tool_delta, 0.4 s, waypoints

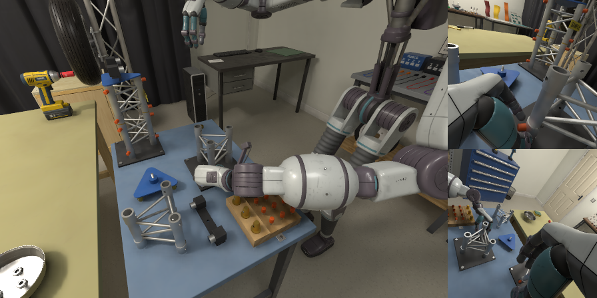R -109 147 933, 0 100 0, -41 0 -91, 44, tips 21 26 153, 34 90 154, 9 90 154. L -52 529 557, 0 71 71, 100 0 0, 12, tips 21 -35 153, 23 -81 155, 9 -55 87. Base. Camera 1283, 0 60 80, 100 1 0

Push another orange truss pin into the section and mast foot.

R500500500500500500501t500499500i500500500m500500500 L476506463500494510499t500500500i500500500m500500505 B500500500
